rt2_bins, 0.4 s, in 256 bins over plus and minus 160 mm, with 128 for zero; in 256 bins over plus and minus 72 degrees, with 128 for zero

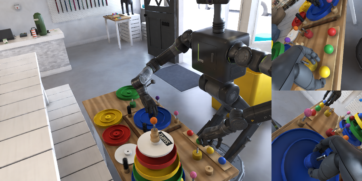R 399 -110 63, -1 0 -100, -11 99 0, 41, tips 15 17 125, 24 74 126, 7 72 126, -10 40 65, -22 39 59. L 282 288 61, 0 0 -100, -62 78 0, 47, tips 15 -16 124, 24 -77 126, 6 -78 125, -10 -40 66, -22 -39 60. Base. Camera 890 879 845, -33 -81 -48, -90 42 -10

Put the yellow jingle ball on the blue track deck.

0 128 128 128 128 128 85 199 130 152 122 127 115 125 127 118 124 128 128 124 128 128 126 128 128 128 128 128 128 130 128 128 128 128 128 128 128 128 128 128 128 128 128 128 128 128 128 128
